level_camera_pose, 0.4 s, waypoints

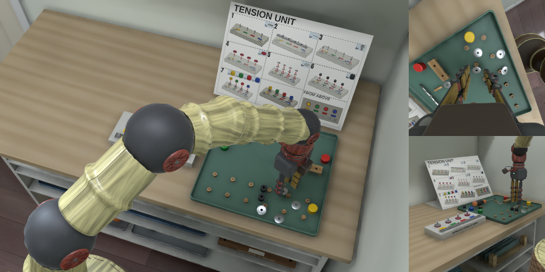R 194 1101 586, -1 100 0, -72 0 -70, 37. Camera 1153, -2 83 56, 100 3 0
R549775396499600500428500430037

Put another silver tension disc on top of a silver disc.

R548781397500600500428500430037
